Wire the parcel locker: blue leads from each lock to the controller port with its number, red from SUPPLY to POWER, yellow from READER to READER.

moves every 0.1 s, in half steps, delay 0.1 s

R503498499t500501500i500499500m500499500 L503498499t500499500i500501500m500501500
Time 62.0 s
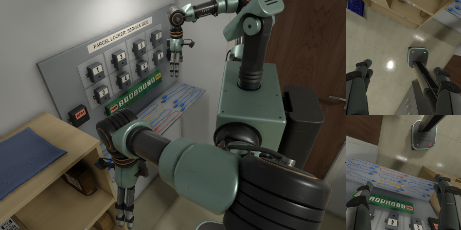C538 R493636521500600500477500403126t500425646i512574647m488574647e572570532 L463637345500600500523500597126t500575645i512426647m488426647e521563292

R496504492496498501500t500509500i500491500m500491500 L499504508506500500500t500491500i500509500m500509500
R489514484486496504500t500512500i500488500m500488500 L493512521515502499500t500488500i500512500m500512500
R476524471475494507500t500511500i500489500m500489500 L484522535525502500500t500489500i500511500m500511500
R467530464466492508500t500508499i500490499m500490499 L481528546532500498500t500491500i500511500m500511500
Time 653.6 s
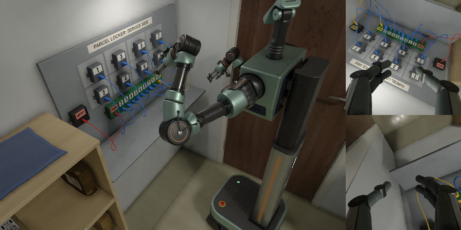C538 R554713619459587528422482440052t500465645i512534647m488533647e626716570 L473623502447560559453537420052t500535645i512466647m488467647e489648418

hold
hold
hold
hold
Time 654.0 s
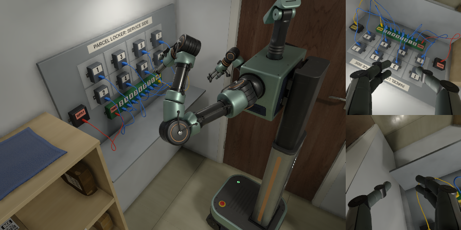C538 R554713619459587528422482440052t500465645i512534647m488533647e626716570 L473623502447560559453537420052t500535645i512466647m488467647e489647418

hold
hold
hold
hold
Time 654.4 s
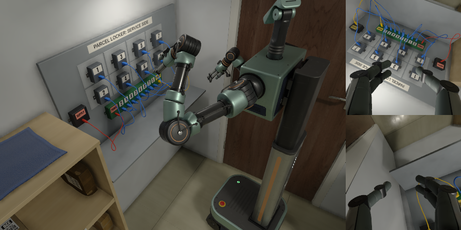C538 R554713619459587528422482440052t500465645i512534647m488533647e626716570 L473623502447560559453537420052t500535645i512466647m488467647e489647418

done
